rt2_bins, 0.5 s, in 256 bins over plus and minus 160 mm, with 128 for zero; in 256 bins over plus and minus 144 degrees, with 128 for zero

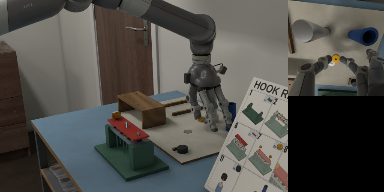R 780 -159 62, 0 0 -100, -4 -100 0, 22, tips 0 -24 176, 30 99 175, 0 21 178, -30 99 175. Base. Camera -24 -1138 540, 49 82 -31, 85 -53 -5

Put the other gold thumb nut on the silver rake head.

0 80 113 151 128 128 166 243 128 128 128 128 128 128 128 128 128 128 124 129 128 128 128
